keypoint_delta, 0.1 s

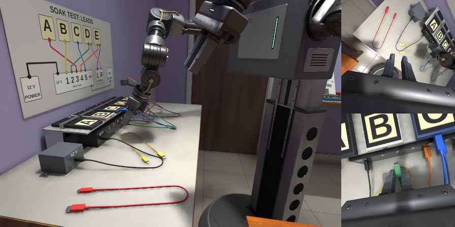R -177 257 738, -49 87 9, 17 0 99, 15. L 48 18 429, -46 88 15, -30 -31 90, 17. Base. Camera 321, 0 29 96, 100 -2 0

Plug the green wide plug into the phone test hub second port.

R491519502503499514498499485 L500500500 B500500500
